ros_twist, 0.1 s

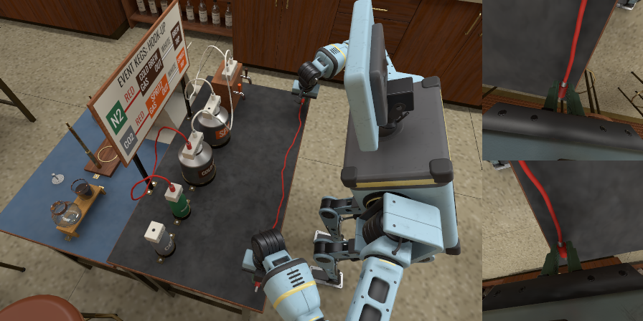R 367 -408 37, 0 -24 -97, 100 -1 0, 15. L 370 412 38, 2 24 -97, -100 -1 -2, 15. Base. Camera 365 616 988, 16 -54 -83, -96 -28 0

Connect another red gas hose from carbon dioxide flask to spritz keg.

right_twist: {linear: {x: 0.039, y: 0.063, z: 0.151}, angular: {x: 0.41, y: -0.26, z: -0.28}}
right_gripper: {position: 0.000}
left_twist: {linear: {x: 0.039, y: -0.009, z: 0.133}, angular: {x: -0.39, y: -0.32, z: 0.31}}
left_gripper: {position: 0.000}
cmd_vel: {linear: {x: 0.000, y: 0.000}, angular: {z: 0.00}}
